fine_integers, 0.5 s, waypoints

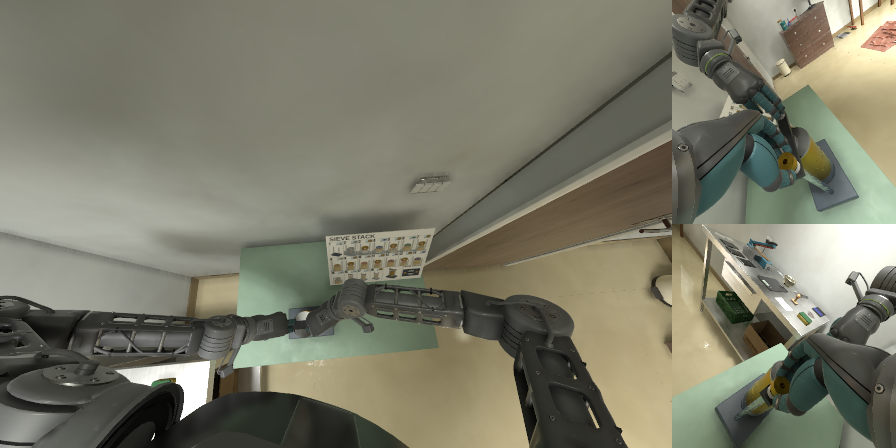R 171 45 1066, -1 1 -100, -69 72 2, 23, tips 13 27 124, 23 66 125, 6 65 125, -10 43 56. L 126 170 1066, 1 0 -100, -43 90 0, 23, tips 15 -28 124, 23 -66 126, 6 -66 125, -11 -43 56. Base. Head 14 69. Camera 214 14 1848, 35 9 -93, 25 -97 0
17070,4519,106584,11661,-29103,-224,2328,1295,2719,12431,2349,6573,12511,640,6520,12468,-980,4264,5572,12604,17026,106641,-6912,30527,11,2322,1496,-2781,12409,2345,-6605,12568,585,-6601,12534,-1072,-4271,5571,0,0,0,2485,12000

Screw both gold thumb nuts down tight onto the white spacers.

16784,4330,106708,2478,-31214,-180,791,1902,3618,12230,2288,6182,12413,538,6216,12396,-976,4190,5609,12792,17041,106624,1984,31208,-100,781,1410,-3580,12206,2346,-6105,12371,584,-6165,12397,-1075,-4279,5574,-6,21,0,2483,12000
